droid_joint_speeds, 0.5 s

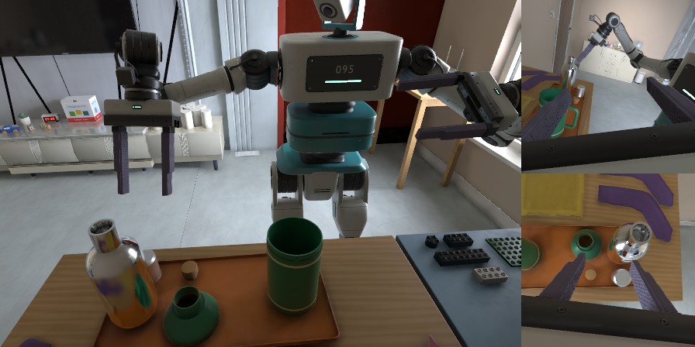R joints 49 71 -18 105 72 -102 -156, 489 -461 293, 43 -5 -90, -9 -100 2, 75. L joints 34 49 -14 116 -48 67 -22, 378 85 397, -5 -99 -9, -90 1 43, 128. Torso joints 349. Base. Camera 958 -239 608, -85 0 -53, 2 100 -3

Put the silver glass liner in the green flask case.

[0.30, -0.07, -0.30, -0.43, -0.20, 0.15, -0.06, 0.41, 0.00, 0.00, 0.00, 0.00, 0.00, 0.00, 0.00, 0.00, -0.001, 0.000, 0.000, 0.000]
